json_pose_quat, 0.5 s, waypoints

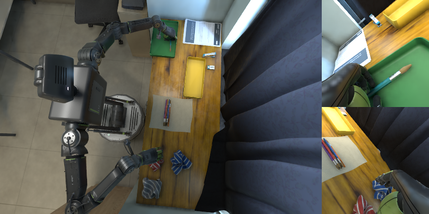R 410 -268 952, -1 0 -100, 94 34 -1, 96, tips 15 -12 123, 21 106 124, 4 106 125, -13 107 122, -28 104 102. L 478 595 754, 0 1 -100, -100 -5 0, 10, tips 17 -29 107, 18 -65 107, 6 -44 74, -10 -40 66, -22 -39 59. Base. Camera 467 -190 1922, -2 20 -98, 100 8 0
{"right": {"position": [0.410, -0.268, 0.952], "rotation": [0.003, -0.573, -0.820, 0.003], "gripper": 0.096, "thumb": [0.015, -0.012, 0.123], "index": [0.021, 0.106, 0.124], "middle": [0.004, 0.106, 0.125], "ring": [-0.013, 0.107, 0.122], "little": [-0.028, 0.104, 0.102]}, "left": {"position": [0.478, 0.595, 0.754], "rotation": [0.003, -0.724, 0.690, 0.001], "gripper": 0.010, "thumb": [0.017, -0.029, 0.107], "index": [0.018, -0.065, 0.107], "middle": [0.006, -0.044, 0.074], "ring": [-0.010, -0.040, 0.066], "little": [-0.022, -0.039, 0.059]}, "base": [0.000, 0.000, 0.000]}

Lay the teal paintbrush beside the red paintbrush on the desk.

{"left": {"position": [0.474, 0.595, 0.752], "thumb": [0.017, -0.030, 0.106], "index": [0.017, -0.065, 0.107], "middle": [0.006, -0.044, 0.075], "little": [-0.021, -0.039, 0.059]}}
